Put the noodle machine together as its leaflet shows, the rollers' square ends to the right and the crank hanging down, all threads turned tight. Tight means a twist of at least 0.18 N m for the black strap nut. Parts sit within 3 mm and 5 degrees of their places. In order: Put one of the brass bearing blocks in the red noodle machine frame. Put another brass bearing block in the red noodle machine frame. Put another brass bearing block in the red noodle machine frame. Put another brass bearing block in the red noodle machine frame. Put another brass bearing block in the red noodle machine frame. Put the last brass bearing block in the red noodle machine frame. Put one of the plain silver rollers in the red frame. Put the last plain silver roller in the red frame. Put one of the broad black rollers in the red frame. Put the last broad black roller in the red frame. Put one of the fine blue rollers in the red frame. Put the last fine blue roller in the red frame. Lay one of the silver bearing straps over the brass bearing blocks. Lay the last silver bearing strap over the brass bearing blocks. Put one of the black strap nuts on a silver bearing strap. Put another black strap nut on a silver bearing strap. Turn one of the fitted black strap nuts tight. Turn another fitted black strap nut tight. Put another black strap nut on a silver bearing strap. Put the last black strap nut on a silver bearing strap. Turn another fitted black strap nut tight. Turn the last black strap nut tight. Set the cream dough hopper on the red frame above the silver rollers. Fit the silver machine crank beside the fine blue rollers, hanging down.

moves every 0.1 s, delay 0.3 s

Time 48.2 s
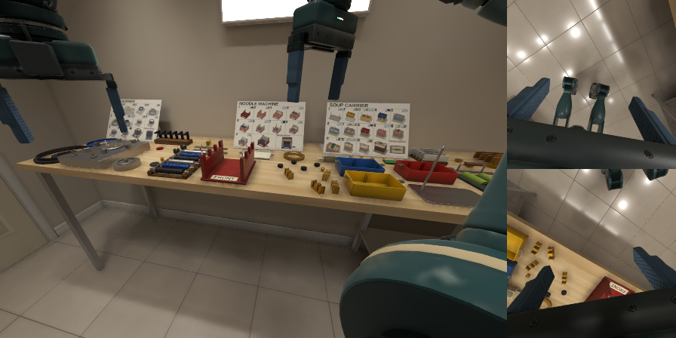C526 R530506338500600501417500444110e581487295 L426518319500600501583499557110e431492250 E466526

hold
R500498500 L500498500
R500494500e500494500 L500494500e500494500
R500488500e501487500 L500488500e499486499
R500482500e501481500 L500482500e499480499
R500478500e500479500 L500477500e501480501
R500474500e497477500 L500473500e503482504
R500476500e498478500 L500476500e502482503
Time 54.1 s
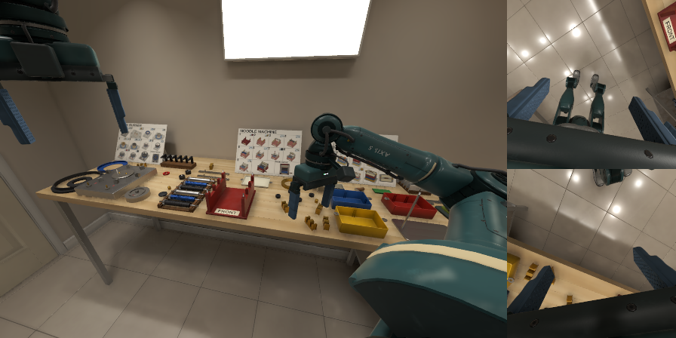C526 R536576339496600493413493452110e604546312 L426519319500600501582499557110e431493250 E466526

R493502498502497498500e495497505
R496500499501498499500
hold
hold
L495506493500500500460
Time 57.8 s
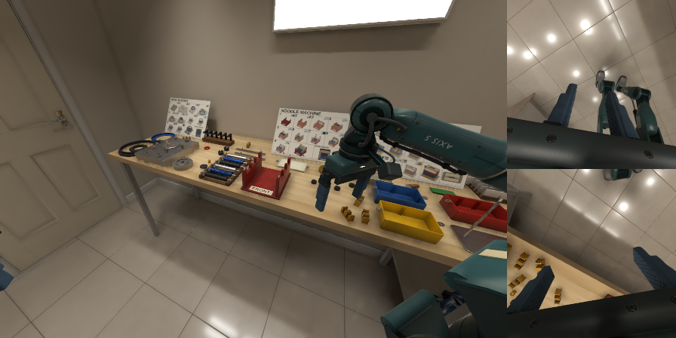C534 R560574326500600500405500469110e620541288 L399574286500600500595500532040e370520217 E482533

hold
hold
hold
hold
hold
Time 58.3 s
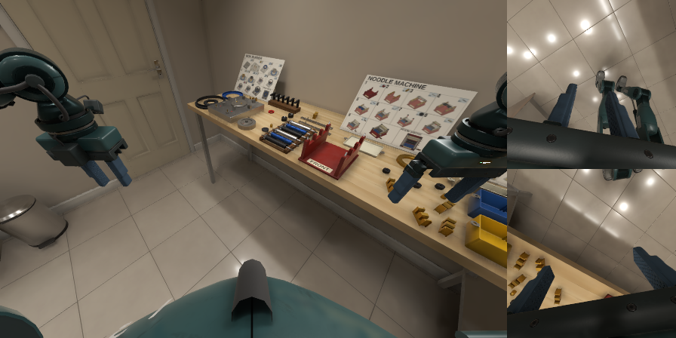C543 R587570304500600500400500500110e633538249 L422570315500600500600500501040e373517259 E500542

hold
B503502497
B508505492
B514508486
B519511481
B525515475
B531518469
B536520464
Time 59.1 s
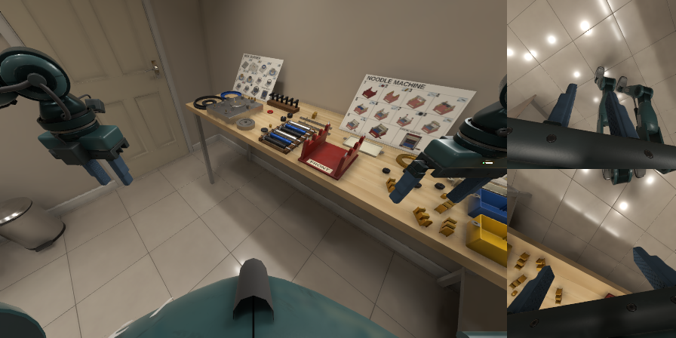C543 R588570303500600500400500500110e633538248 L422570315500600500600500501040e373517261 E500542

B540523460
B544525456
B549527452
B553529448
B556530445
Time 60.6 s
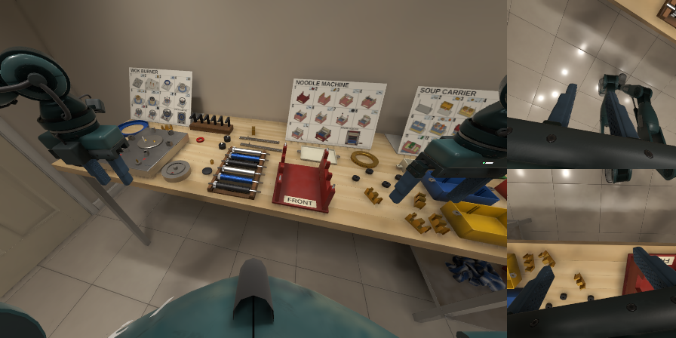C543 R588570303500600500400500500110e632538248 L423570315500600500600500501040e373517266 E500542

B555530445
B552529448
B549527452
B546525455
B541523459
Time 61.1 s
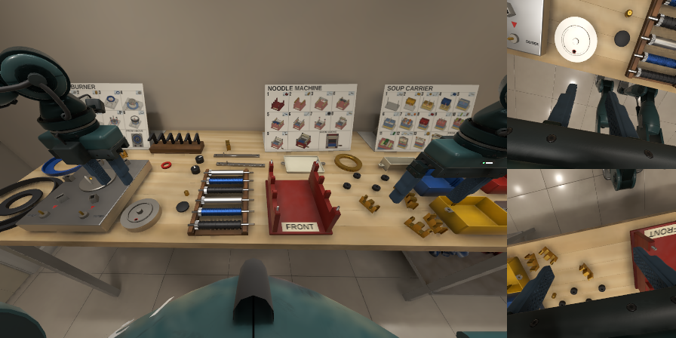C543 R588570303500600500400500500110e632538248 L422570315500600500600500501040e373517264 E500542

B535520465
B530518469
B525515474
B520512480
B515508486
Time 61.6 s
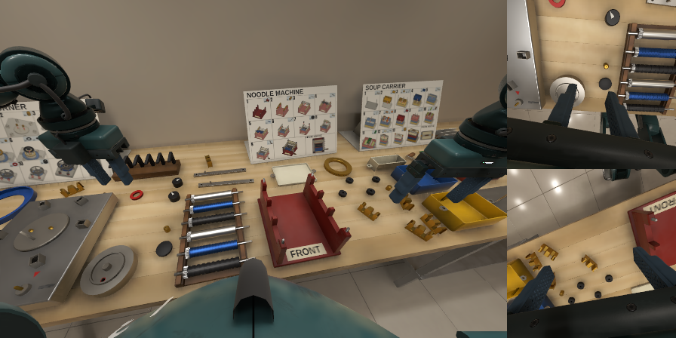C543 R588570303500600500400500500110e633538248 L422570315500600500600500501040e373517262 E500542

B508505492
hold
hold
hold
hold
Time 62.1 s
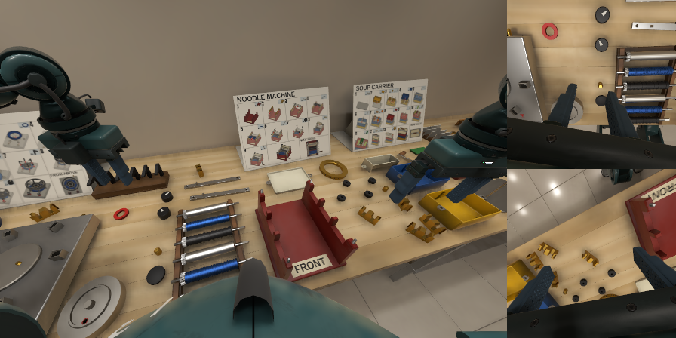C543 R588570303500600500400500500110e633538248 L422570315500600500600500501040e373517259 E500542

hold
hold
L501501501500500500497
L504504510500497500500
L508508521500494500500e508501520
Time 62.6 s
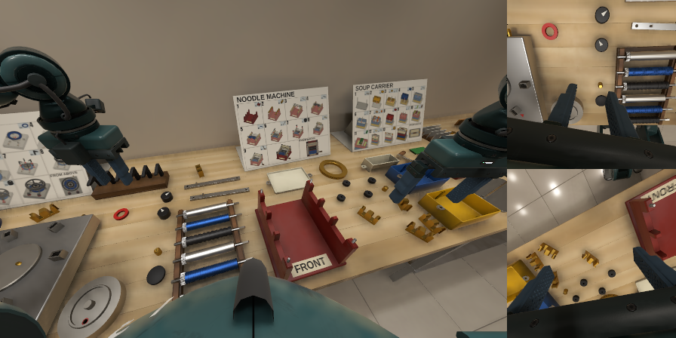C543 R587570303500600500400500500110e633538248 L422570315500600500600500501040e373517259 E500542

L514514533500491500500e516498532
L518518542500489500500e523494538
L520519547501488500500e528494540
L520520548501487500500e531497540
L520520548501486500500e534501539
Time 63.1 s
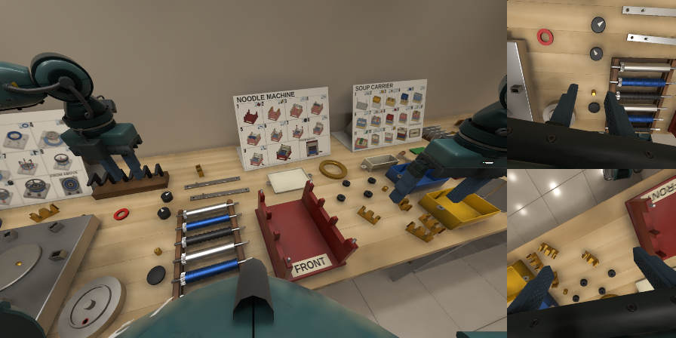C543 R588570303500600500400500500110e633538248 L427575326500600499599500511037e380515272 E500542

L520519547501487500500e535506537
L520519548501487500500e538511536
L520519548501487500500e541514534
L519519545501488500500e541517530
L517518541501489500500e540521526
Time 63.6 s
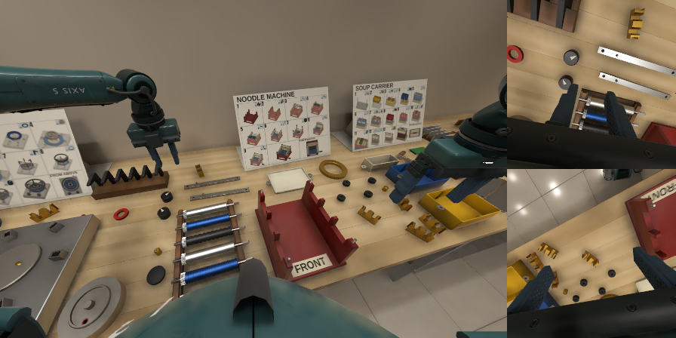C543 R587570303500600500400500500110e633538248 L437585352500600499594501535037e399517293 E500542

L513521532501491500500e534521519
L509524523501493500500
L504521513
L502516505
L500508501
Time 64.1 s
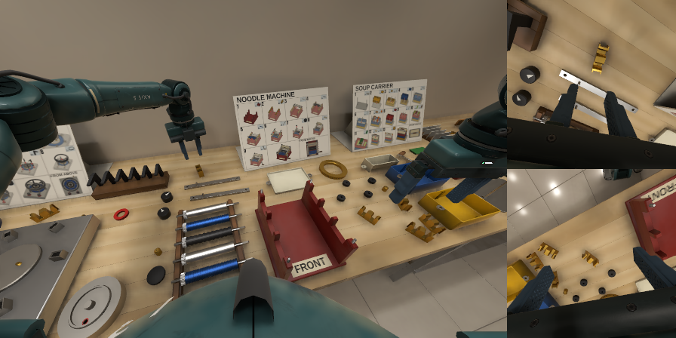C543 R587570303500600500400500500110e633538248 L446595372500600499585501552037e417526305 E500542

hold
hold
hold
L496507504500502500500
L492515508500505499500
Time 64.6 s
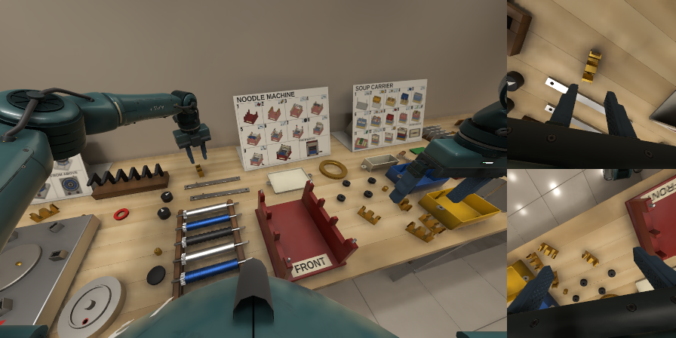C543 R587570303500600500400500500110e633538248 L447602375500600500584500555037e421531307 E500542

L491524508500505499500
L493528505501504500500
L497529502
L499526501500501500500
L500520501
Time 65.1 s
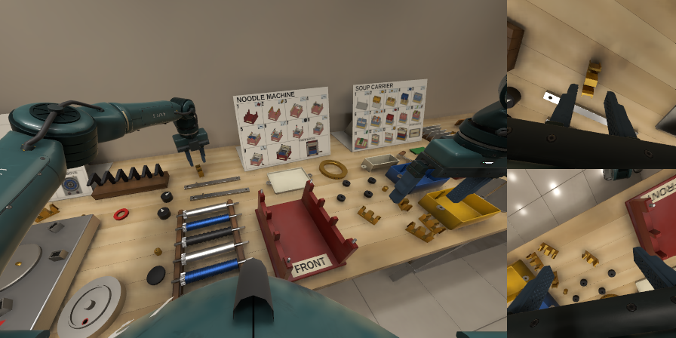C543 R588570303500600500400500500110e633538248 L444609378500600500587500550037e423536308 E500542

L500513500
L500507500
hold
hold
hold
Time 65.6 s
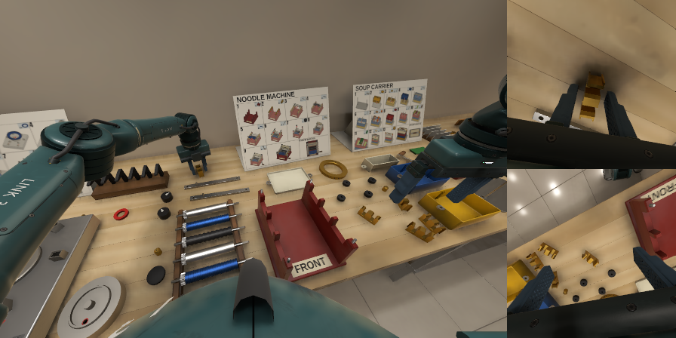C543 R587570303500600500400500500110e633538248 L443620378500600500588500548037e425544309 E500542

L500499500500500500462
hold
hold
hold
hold
hold
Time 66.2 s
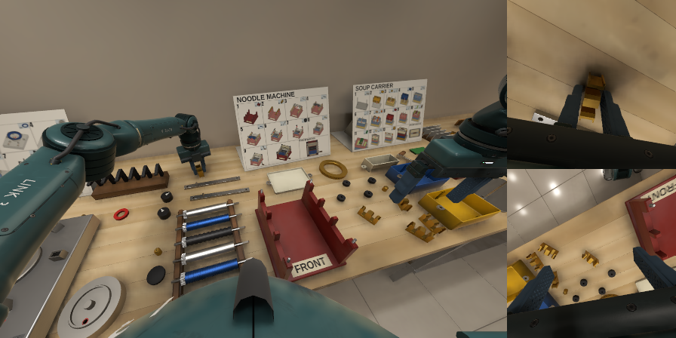C543 R587570303500600500400500500110e633538248 L443620378500600500588500548019e426544309 E500542

L500495500
L500486500
L500472500
L500459500
L500455500
L500459500
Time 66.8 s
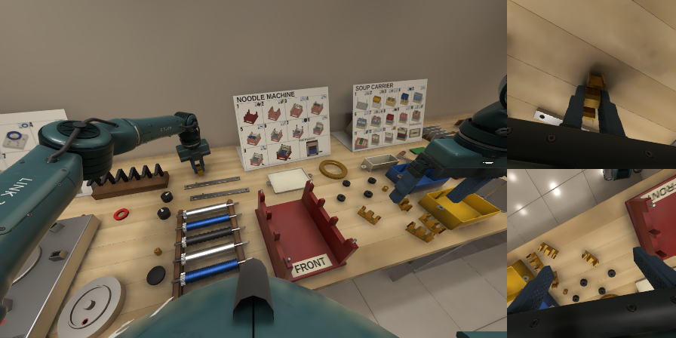C543 R588570303500600500400500500110e633538248 L443616378500600500588500548019e424540308 E500542

L500469500
L500480500
L500488500e502490499
Le502494500
hold
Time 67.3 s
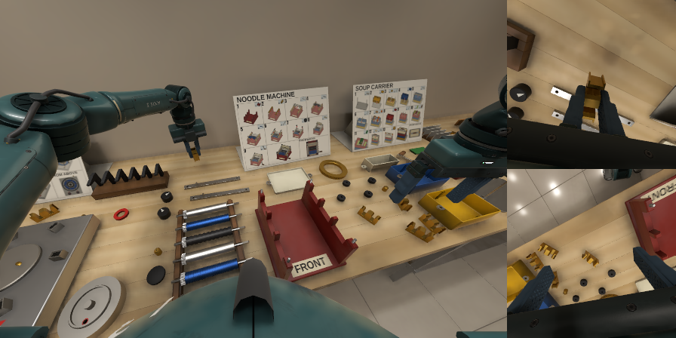C543 R587570303500600500400500500110e633538248 L443597378500600500588499548019e422532307 E500542

hold
hold
L502489498
L505480495
L513480488500501500500
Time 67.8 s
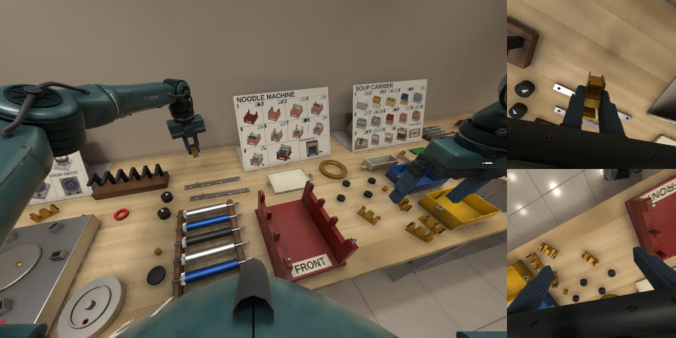C543 R587570303500600500400500500110e633538248 L443595378500600500588499548019e422529307 E500542

L522487479500502500500
L530494471500503500500
L536497465500504500500
L539499462499505500500
L540499462499504500500e502486496
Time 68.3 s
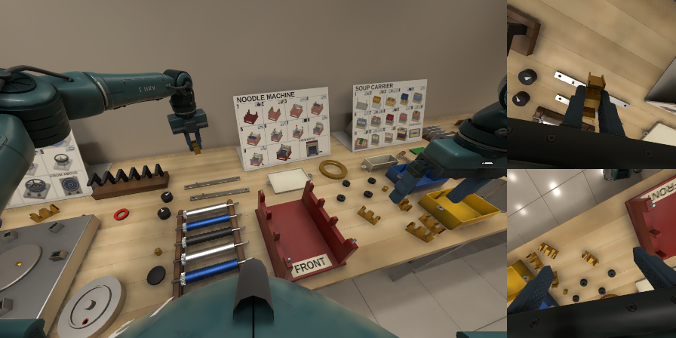C543 R588570303500600500400500500110e633538248 L450587372500600501589499546019e418521304 E500542

L540500462500504500500e506486497
L540499461500504500500e509488499
L540499461499504500500e512490500
L540500462499505499500e516490501
L540500462499505499500
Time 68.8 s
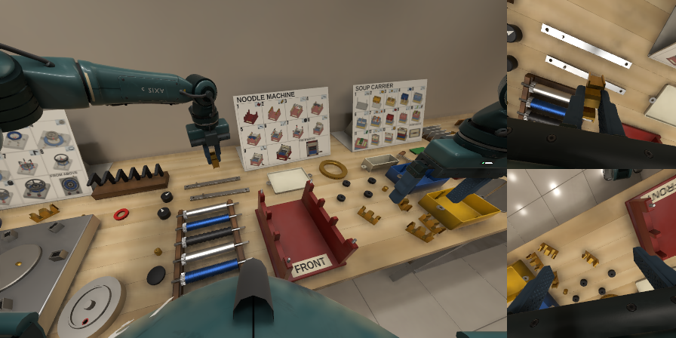C543 R588570303500600500400500500110e633538248 L469587353500600501592500540019e418515302 E500542

L540499461500504500500
L539499462500504500500
L537499465500504500500
L531500471499503500500
L524500477499503500500
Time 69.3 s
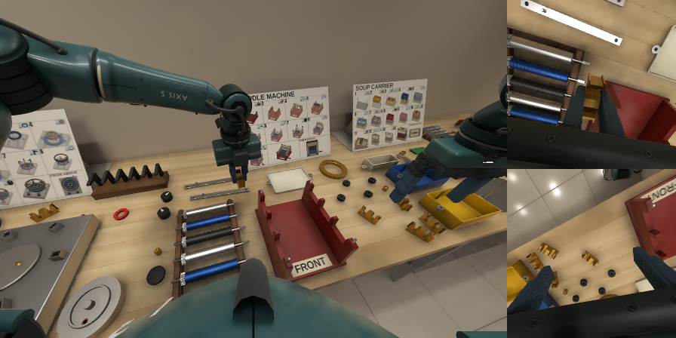C543 R587570303500600500400500500110e633538248 L491587332500600500595500532019e427510303 E500542

L515503485
L508505492500501499500
L504503496
L501501499
hold
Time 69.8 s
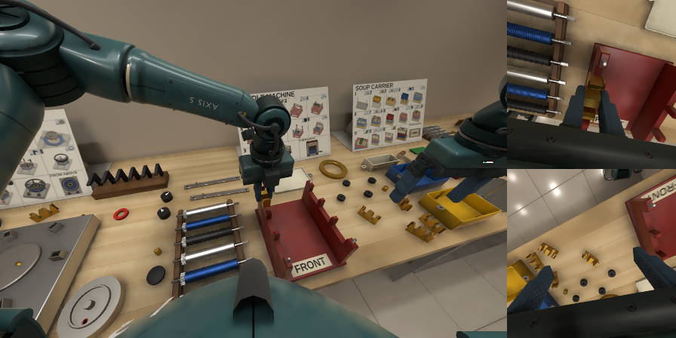C543 R587570303500600500400500500110e633538248 L506587318499600500596501527019e438508304 E500542

hold
hold
L500500502
L500502504
L500503504
L500503504
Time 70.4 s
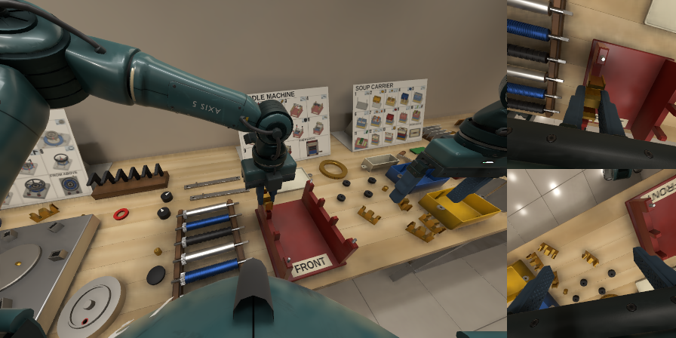C543 R587570303500600500400500500110e633538248 L507589317500600500596500526019e439509304 E500542

L500503504
L500503504501500500500
L500504503e503499500
L500504503e503499500
L500504502
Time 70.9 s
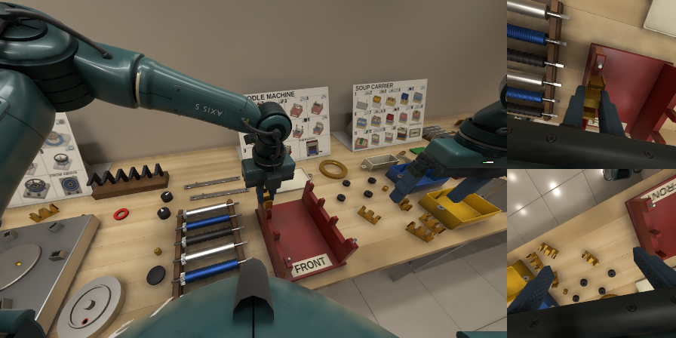C543 R588570303500600500400500500110e633538248 L507590320500600500596500526019e439510304 E500542

L500505500
L500505500
L500505500
L500505501
L500505501
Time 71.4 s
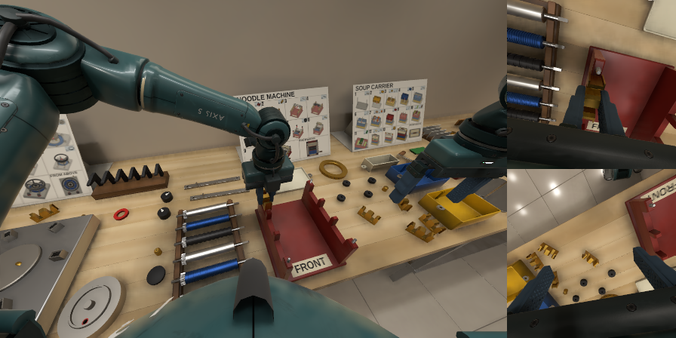C543 R587570303500600500400500500110e633538248 L507593320500600501596500526019e440511305 E500542

L500505501
L500505501
L500505501
L500505501
L500505500
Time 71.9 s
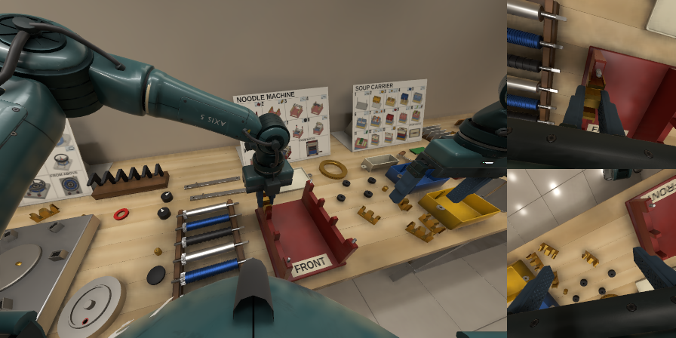C543 R587570303500600500400500500110e633538248 L508596321500600500596500526019e441513306 E500542

L499505500
L499505500
L500505501
L500504501
L500504501
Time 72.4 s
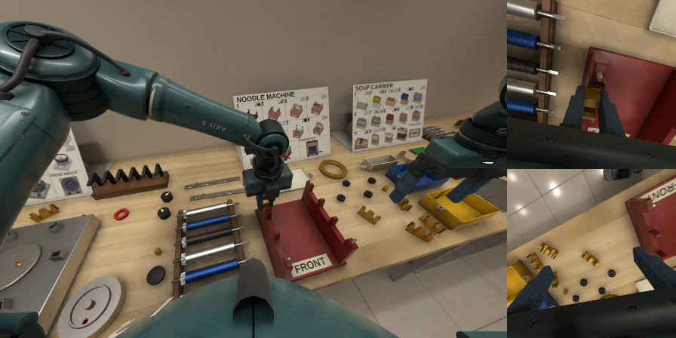C543 R587570303500600500400500500110e633538248 L507599320500600501596500526019e441514306 E500542

hold
hold
L500500501500500500500
hold
hold
hold
L500500500
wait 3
R501503503500510500460 L500500500500500500513
R502507506500521500460 L500499500
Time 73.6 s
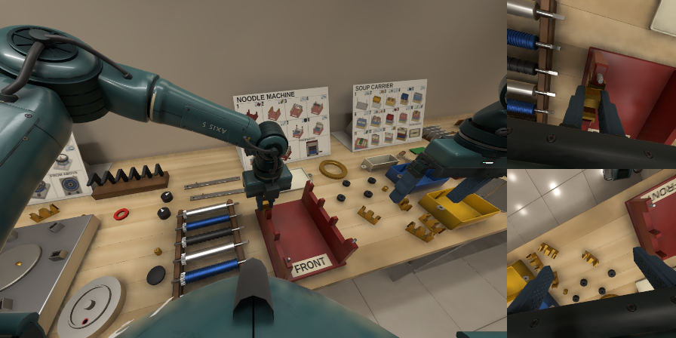C543 R588570303500600500400500500110e633538248 L508600321500600500596500526019e441515306 E500542

R504512509500533500460 L500492500
R505515512500543499460 L500482500
R505516513500548499460 L500471500
R505516514500549500460 L499465500
R505516514501549500466 L492469500
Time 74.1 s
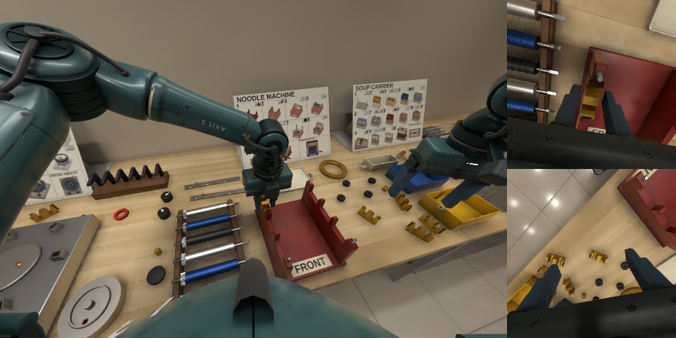C543 R589574306500600500407500537085e633538249 L507598321500600500596500526032e441514306 E500542

R505516513500548500500 L483478499
R505516514500549500500 L470486498
R505516514500549499500 L458490498e462491488
R505516513500549499500e498500506 L450492498e456492484
R505516513501549499500 L447491497
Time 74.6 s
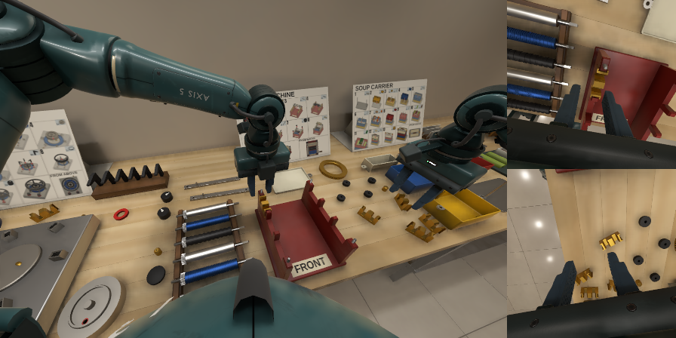C543 R592583314500600499473501596040e632540252 L502582320501600501596499526032e434507303 E500542

R505515513501546500500 L446491497500500501500
R504516512500542500500 L445491497
R503519510500534500500 L445491497e455504471
R502523507500525500500 L446492497e457505468
R502521503500514500500 L445491497e460509467
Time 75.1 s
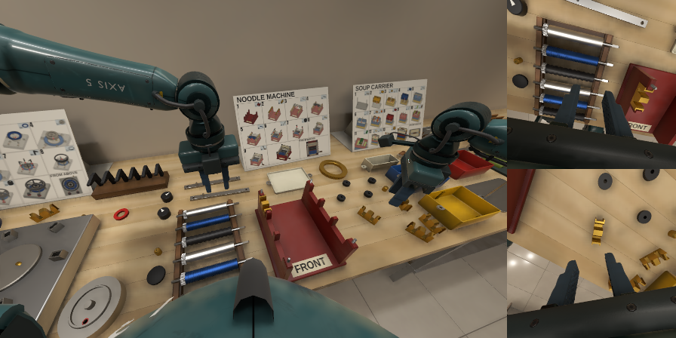C543 R594592321500600500559500581038e632541255 L475578319501600501596499526032e410504294 E500542

R501515501501505500500 L445491497e462514466
R500508500 L446491497e466515465
L446491497e470517465
L452492498e477516470
L459493499
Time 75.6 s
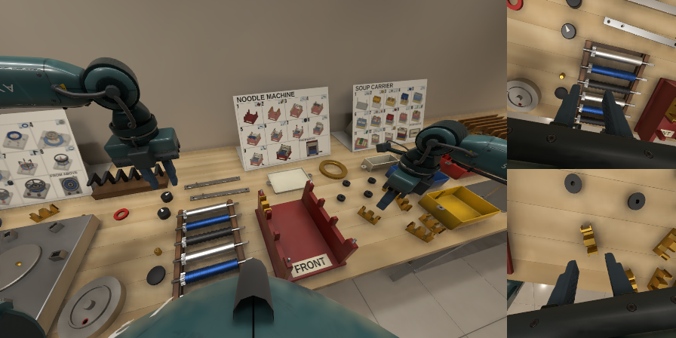C543 R595602324500600500581500558038e631544257 L445573317501600501596499526032e386509276 E500542

L471495499
L482497500
L491498500
L498499500500499501500
hold
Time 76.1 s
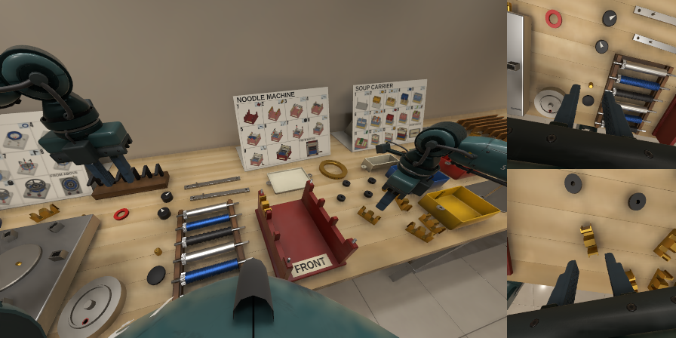C543 R595602324500600500581500559038e631544257 L423570315501600501597499526032e373518259 E500542

hold
R498508502
R496518504499499499500
R496527505499498499500
R497532504500498500500
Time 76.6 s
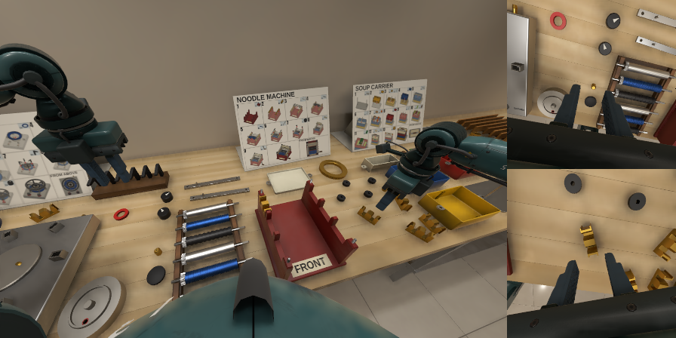C543 R595602324500600501581500559038e631544257 L422569315500600501596500527032e373518259 E500542

R498531502
R499526501 L500500500
R500518500
R500511500
R500506500
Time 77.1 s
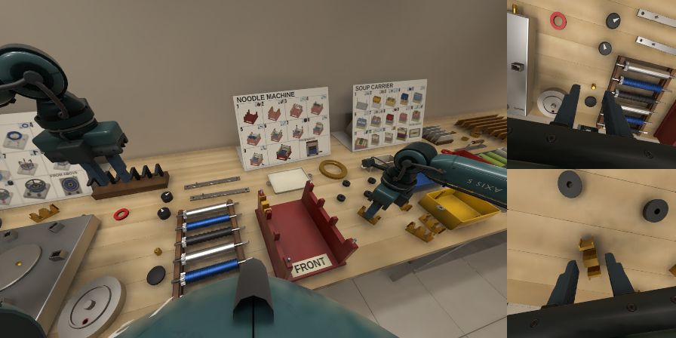C543 R594617326500600499580500561038e629548261 L422569315500600501596500527032e373518259 E500542

R500502500
hold
hold
R500499500500500500462
hold
hold
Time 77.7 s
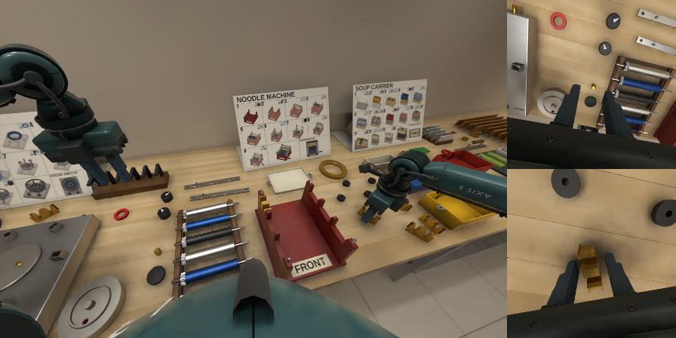C543 R594622326500600500580500561038e629550262 L422569315500600501596500527032e373518259 E500542

hold
hold
hold
R500495500
R500485500
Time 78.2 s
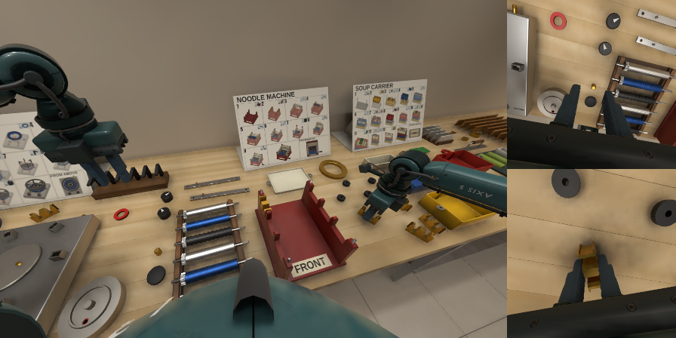C543 R594621326500600500579500561019e629549262 L422569315500600501596500527032e373518259 E500542

R500471500
R500458500
R500454500e502486498
R500458500
R500468500
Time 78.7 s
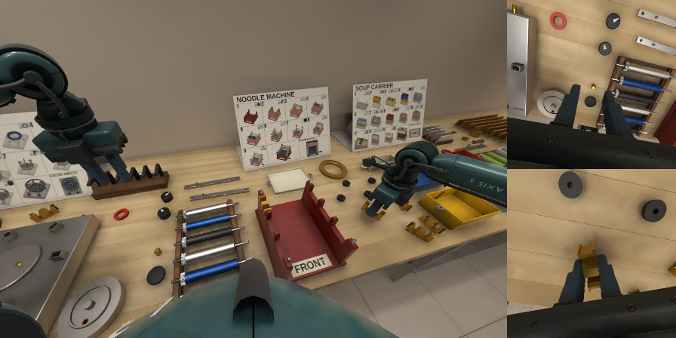C543 R594610325500600500580500561019e630547260 L422569315500600501596500527032e373518259 E500542

R500479500
R500488500
hold
hold
hold
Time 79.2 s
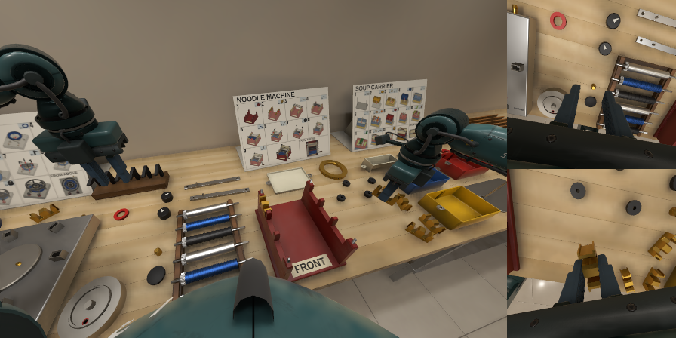C543 R594595325500600500580500561019e630543260 L422569315500600501596500527032e373518259 E500542

R497490501
R493481501500501500500
R484481501500504500500
R473487502500506500500
R461493505500509499500
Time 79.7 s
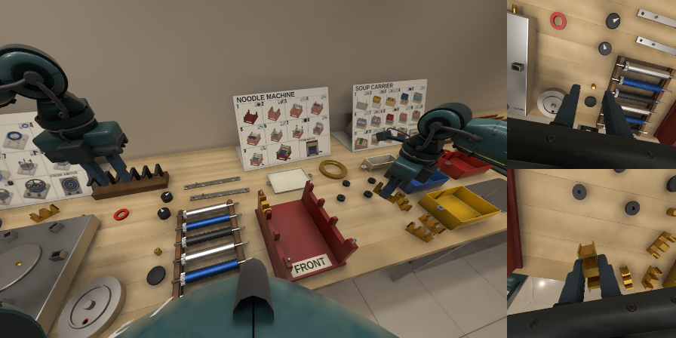C543 R592591326500600500580500560019e630542261 L422569315500600501596500527032e373518259 E500542

R454497505500511500500
R449499505500511500500e482497533
R449500505500511500500
R449500505500512500500
R453500505500511501500
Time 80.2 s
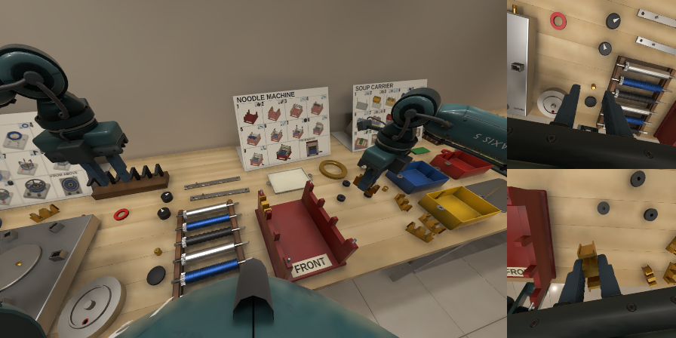C543 R574587327500600500588500547019e625542271 L422569315500600501596500527032e373518259 E500542

R462500504501509501500
R471500503501507500500
R482503501500504500500
R490506501500502500500
R496505501
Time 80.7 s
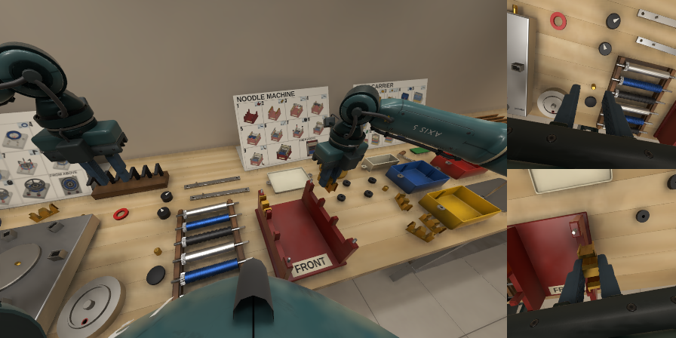C543 R548587330500600500596499529019e611541289 L422569315500600501596500527032e373518259 E500542

hold
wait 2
R501502499500501500500
R502504499
R502505499499501500500
R501504499499501500500
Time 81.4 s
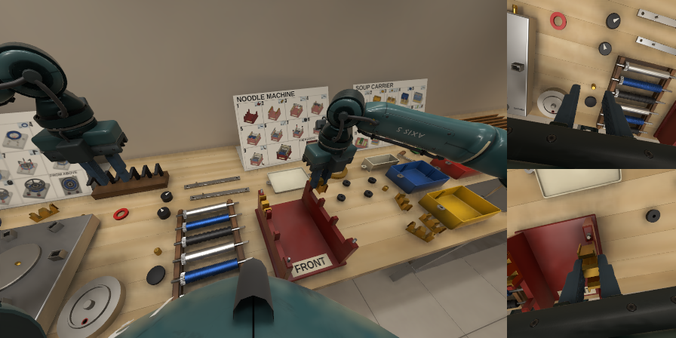C543 R546589331500600500596499527019e609542291 L422569315500600501596500527032e373518259 E500542

R501504499
R501505499500501500500
R501505499
R500505500
R500505500
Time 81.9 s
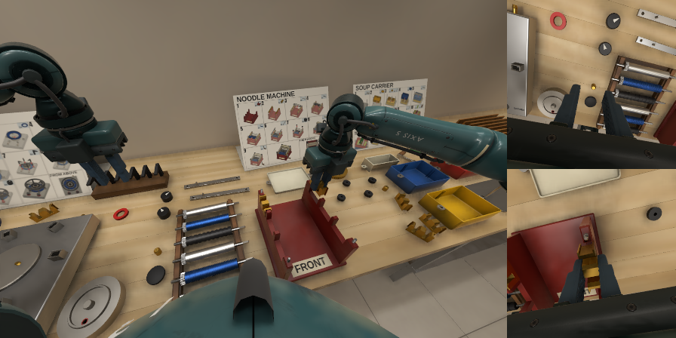C543 R546592330500600500597500525019e610543290 L422569315500600501596500527032e373518259 E500542

R500505500
R500504500
R500504500
R500505500
R500505500
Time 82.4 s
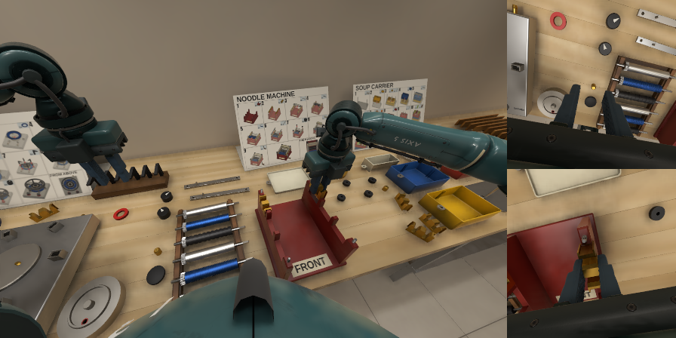C543 R547594330500600499597500524019e610544290 L422569315500600501596500527032e373518259 E500542

R500505500
R500505500
R500505500
R500504500
R500504500
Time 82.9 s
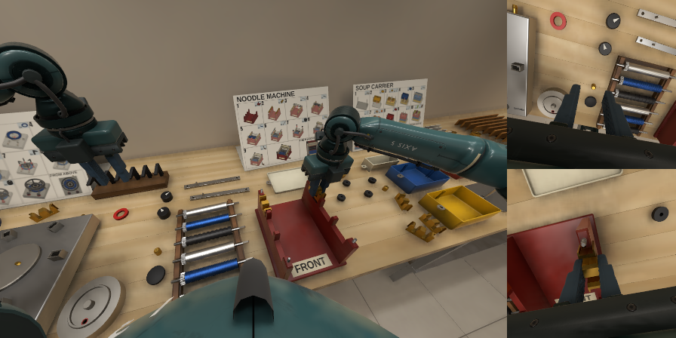C543 R547597330500600499597500524019e610546290 L422569315500600501596500527032e373518259 E500542

R500505500
R500505500
R500504499
R500503499
hold
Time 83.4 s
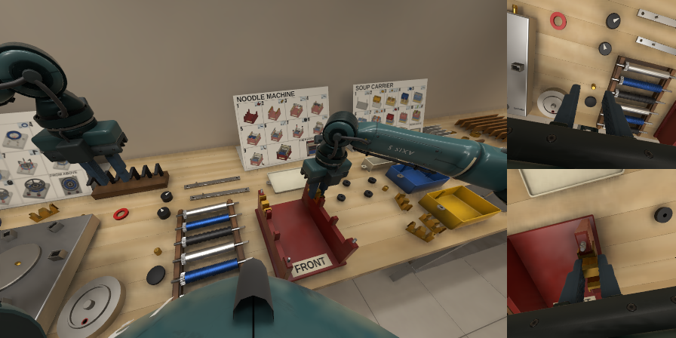C543 R547600330500600499597500524019e610547290 L422569315500600501596500527032e373518259 E500542

hold
R500500500500500500500
hold
hold
hold
R500500500500500500513
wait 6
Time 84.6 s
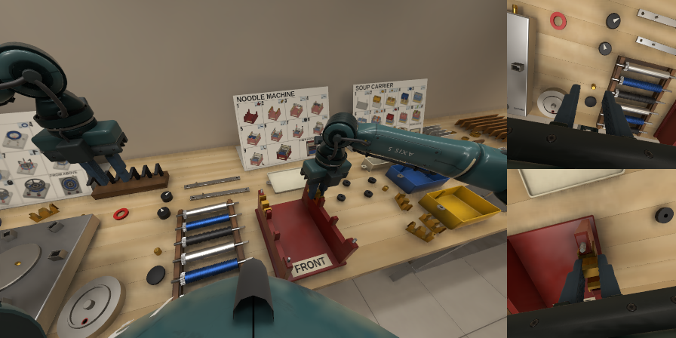C543 R547600330500600500597500524019e610547290 L422569315500600501596500527032e373518259 E500542

hold
R500497500
R500489500
R500480500499500500500
R500470500
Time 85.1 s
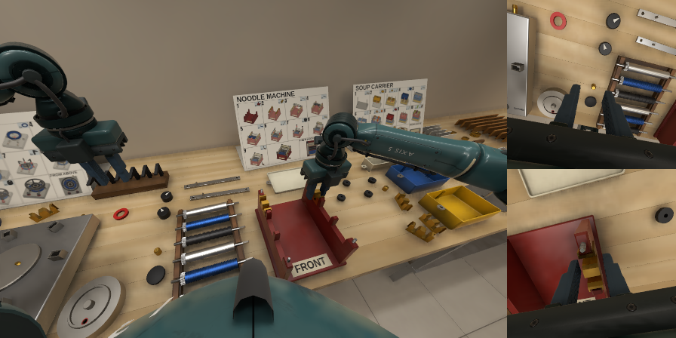C543 R547600330500600500597500524032e610547290 L422569315500600501596500527032e373518259 E500542

R502466500500500500500
R508472498
R516482497500500500506
R527494496
R537502495
